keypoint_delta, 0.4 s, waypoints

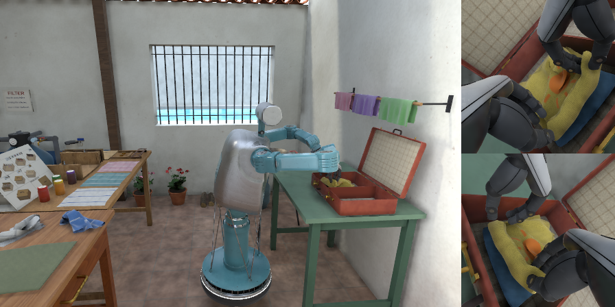R 595 590 1487, -11 99 -1, 84 9 54, 5, tips 16 42 121, 21 62 124, 4 63 124. L 587 590 1604, -10 99 -1, -99 -10 14, 20, tips 15 -29 125, 21 -64 125, 4 -64 126. Base. Camera 682, 0 27 96, 100 0 0

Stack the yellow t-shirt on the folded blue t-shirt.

R492464499497500497505501502t499496502i500501501m500500501 L493464500496499500505500498t500500500i500499500m500500500
